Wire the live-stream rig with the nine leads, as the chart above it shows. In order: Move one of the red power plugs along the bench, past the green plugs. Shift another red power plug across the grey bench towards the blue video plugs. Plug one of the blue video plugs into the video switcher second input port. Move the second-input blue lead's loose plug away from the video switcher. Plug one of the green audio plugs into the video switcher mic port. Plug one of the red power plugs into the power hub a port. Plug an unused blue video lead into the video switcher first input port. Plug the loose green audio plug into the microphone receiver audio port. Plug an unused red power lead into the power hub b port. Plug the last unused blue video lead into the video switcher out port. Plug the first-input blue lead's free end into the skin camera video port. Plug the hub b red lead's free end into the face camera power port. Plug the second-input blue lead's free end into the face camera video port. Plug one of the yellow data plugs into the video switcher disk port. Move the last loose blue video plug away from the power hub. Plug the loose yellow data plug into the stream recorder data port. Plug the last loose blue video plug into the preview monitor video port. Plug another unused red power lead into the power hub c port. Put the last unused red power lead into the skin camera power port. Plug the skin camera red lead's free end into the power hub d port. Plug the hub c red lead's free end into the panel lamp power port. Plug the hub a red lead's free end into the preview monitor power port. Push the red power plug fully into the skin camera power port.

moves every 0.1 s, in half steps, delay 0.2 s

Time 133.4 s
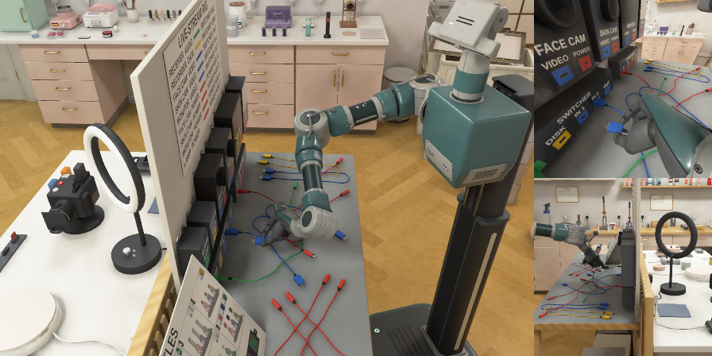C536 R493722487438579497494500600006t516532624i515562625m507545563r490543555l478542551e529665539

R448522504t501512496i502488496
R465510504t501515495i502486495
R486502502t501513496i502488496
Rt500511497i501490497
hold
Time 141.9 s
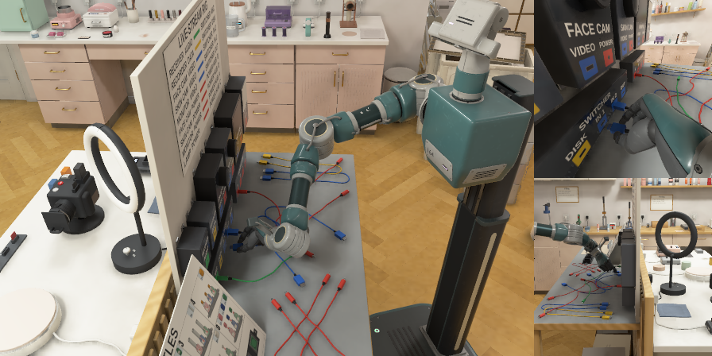C536 R476728488434575507502492600005t516533624i515562625m507545563r490543555l478542551e532667531

R486498502e504508498
R492498501e503510501
R494500502e503510497
R497498503
hold
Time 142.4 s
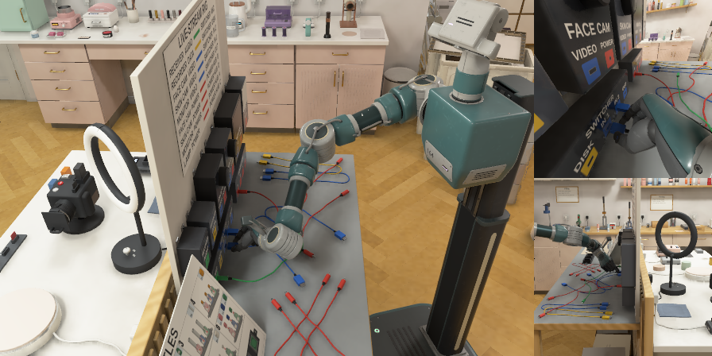C536 R472728489432573509506493600005t515533624i515562625m507545563r490543555l478542551e533669529

hold
R494500500
R488500498t506532485i507467484e506510493
R488500498t507535483i507464481e506514493
R490500498e505510496
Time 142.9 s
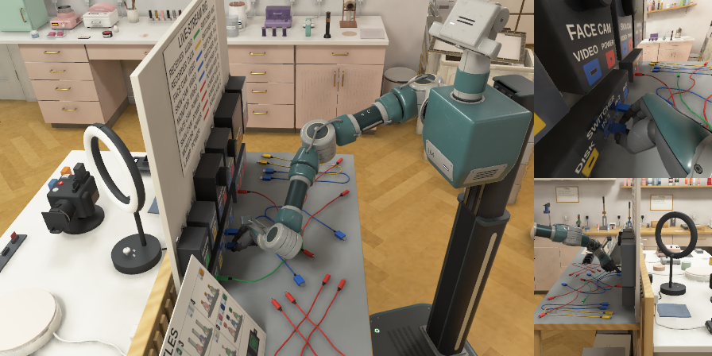C536 R471728489432573509506493600005t514534624i515562625m507545563r490543555l478542551e533669529

Rt507535483e503504497
hold
hold
R487500501494500502500t508536481i508462479
R483500501490500502500
R483498501
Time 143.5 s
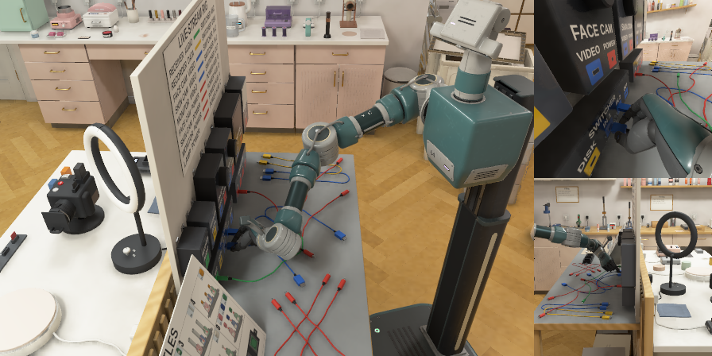C536 R471728488433573509506493600004t514534624i515562625m507545563r490543555l478542551e534671529

R486500497
R486500497499498503500t506536481
R488498496
R487502501t506534482
R490506502i509458478
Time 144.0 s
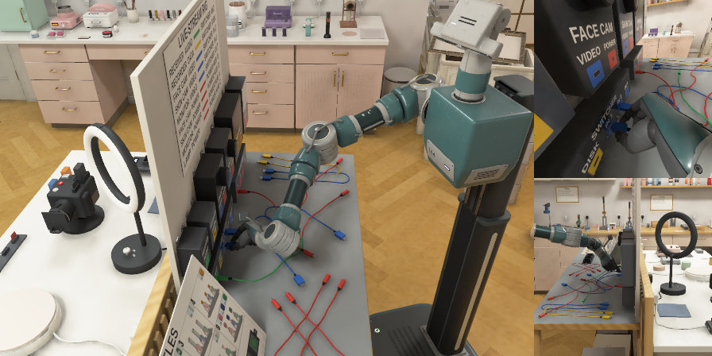C536 R470727488432573506507498600003t514537623i515564625m507545563r490543555l478542551e533671530

hold
R491502499
R490500498
Rt510532483i509458477
hold
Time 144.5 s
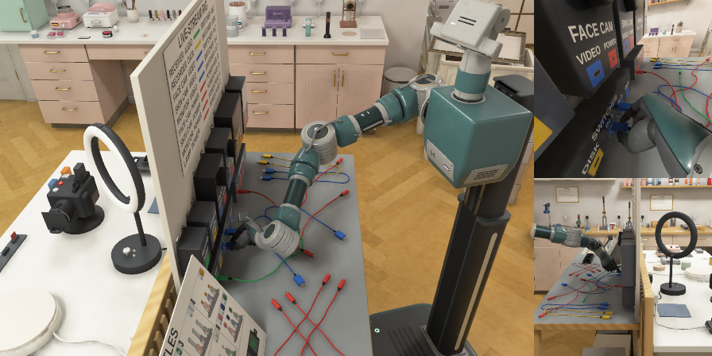C536 R470728488432573506507498600002t511538622i515565626m507545563r490543555l478542551e533671530

hold
R487500495t510535481i510456475
R486500493i510455474
R486502493t509536480i510455475
R487502495i510454474
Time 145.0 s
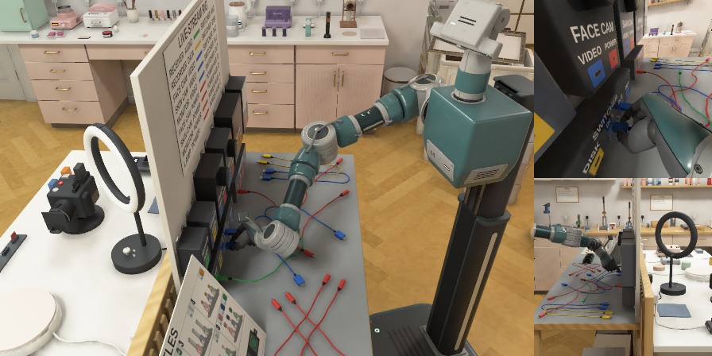C536 R470727488432573506507498600002t512539622i515566626m507545563r490543555l478542551e533671529

Rt508533481i510452474
Rt509531482i511451473
hold
hold
R496500500t505516493i505472491
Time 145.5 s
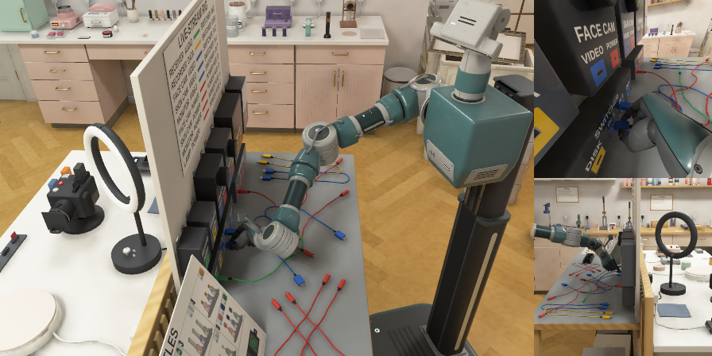C536 R469727487432573506507498600000t511542621i514570625m507545563r490543555l478542551e534671528

R503500501t499500500i500499500
R505504502499502503500t500499500i500501500
R510508502499508507500t500499500i500502500
R525508503497508508500i500501500
R538506502499506507500
R529502501500504504500t500501499
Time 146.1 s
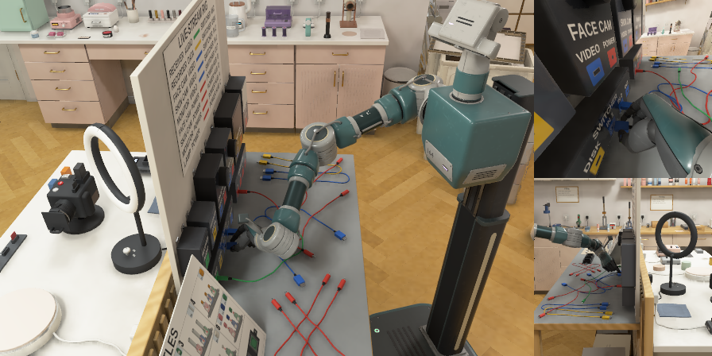C536 R470728488431572508509499600004t510539621i514572626m507545563r490543555l478542551e533671529

hold
Rt501493501i500498500m500499504r500498504l500499503
Rt503490503i501496500m500498507
Rt504493504i500495500m499499511r500497510l501497508
R503498503t503499502i500493499l501498507e498488501
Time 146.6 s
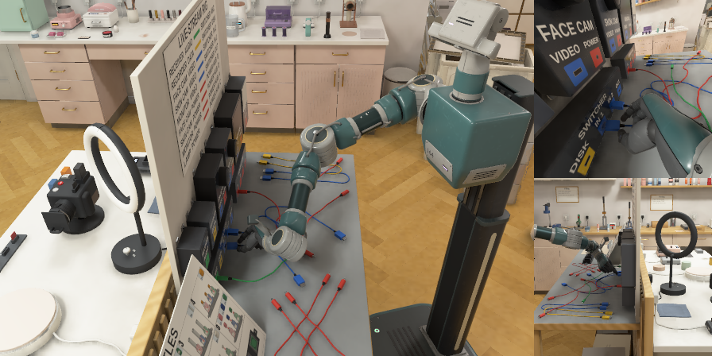C536 R475729488429569509513500599003t511540621i514572626m507545563r490543556l478542551e533673530

R504498505t502503501i501493500e497490497
R502498504t501504500i501493500e498494496
R500500500t501503499i501496499
R497496493t502517494i503483494m500500498r500501498l500500498
R495494489t503529487i505471486m500500497r500500497l501500497
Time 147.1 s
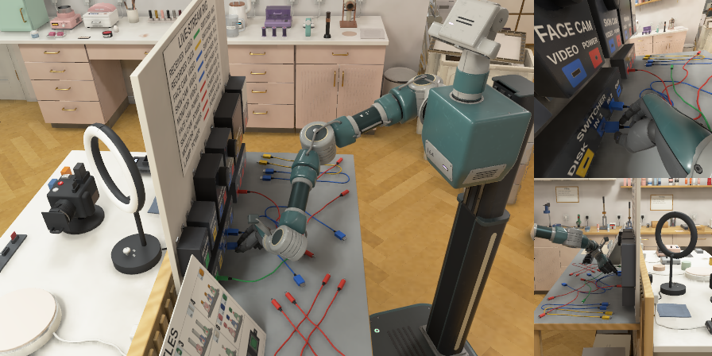C536 R475729489429570509513500599004t515534624i515564626m506543574r490540566l479539560e533671530

R495494493t505537481i507462480
R493498499t505535481i507462479m500500497r500500497l501501497
R487498501m500500497r500500497
R482500499t507529484i507465481m500500497l500500498
R480498498t506524487i506469485m500500497r500500497l500500498
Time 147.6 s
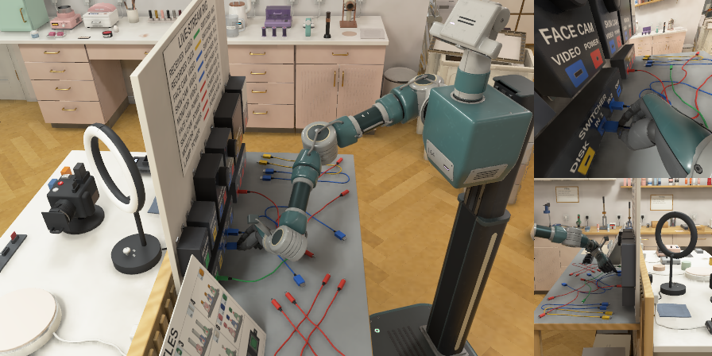C536 R475729488429570510513500599000t513543622i516560625m506544571r490540563l479539557e533671529

R478498498t506519491i505473488m500500497l500500498
R480498498t505514494i504478491m500500497r500501497l500501498
R485500500t504510497i503483494m500500497l500501498
R487500505t503506498i502486496m500500497r500501498l500501498
R490500506t503504499i502488497m500500497r500501498
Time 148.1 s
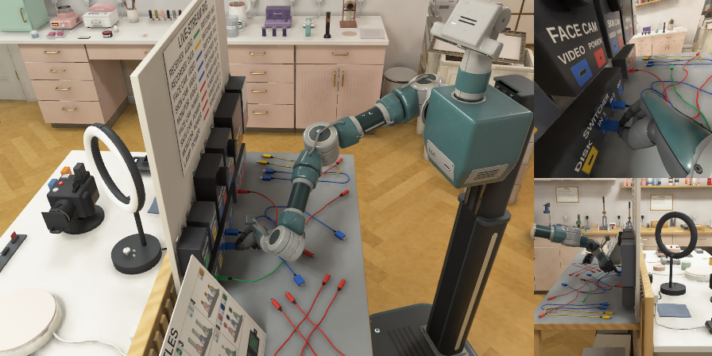C536 R474728487429570510513500599000t513544622i515561625m506544567r490540559l479540553e534670527

R490500506t503503499i502490497m500501498l500501499
Rt502502500i501492498r499501499
Rt502500500i501494498m500501501r499501500
R489500505t502499500i501496499m500500502r500501502l501499502
R491500504r500500502
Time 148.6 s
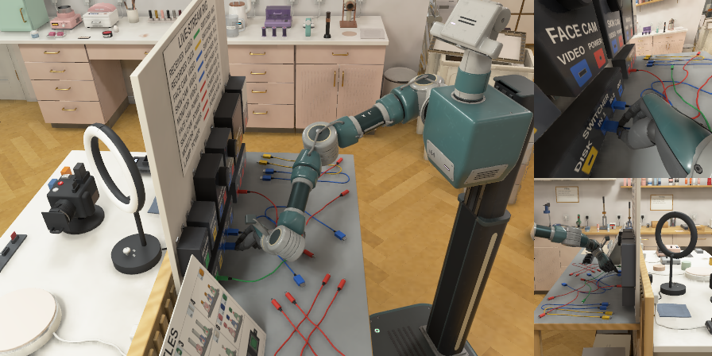C536 R474728488429570509513500599000t513543623i516560625m506545563r490542556l478542551e534670528

R496500502t502495501i500499500m500498503r500499504
R502500499t502489502i500504500m500500504r500499504l501498503
R502498499t501485502i499508500m500498506l500499505
R503494501t501486501i499508500m500498505l500500504
R513476501t500492500i499508500m500498504r500500502l500500503
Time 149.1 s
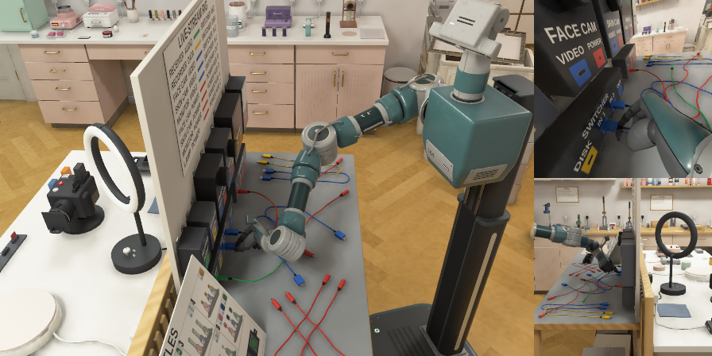C536 R474729488429570509513500599000t514539623i516560625m506543567r490541560l479540554e534670528

R527456497t500497500i500505501m500500502r500500502e488460507
R547444493i500501500m500501502r500500502l500500502e486436508
R564446493i500499500r500500502e488428503
R579458491500500500500i500498500r500500502l500500501e494434496
R585474491m500501501e499458492
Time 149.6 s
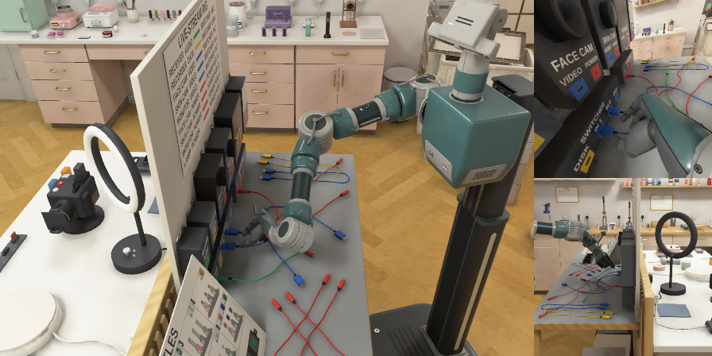C536 R481720487429569509512500599016t515525624i515570625m506542573r490541564l478539559e531663530

R588488492r500499501e503472486
R587500490e507476475
R579502491e508476473
R564502493e507484475
R537502495e503494486
